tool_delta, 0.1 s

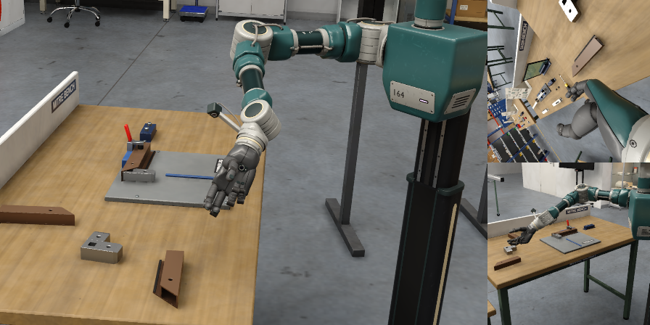R -13 578 1290, -10 -1 -100, -42 91 3, 60, tips 15 10 124, 24 84 125, 6 84 125, -10 40 66, -21 39 59. Base. Camera 793, 2 37 93, 100 -5 0

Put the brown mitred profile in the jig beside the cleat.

R503514499496492491501t500500500i500500500m500501500r500500499l500500500 B500500500
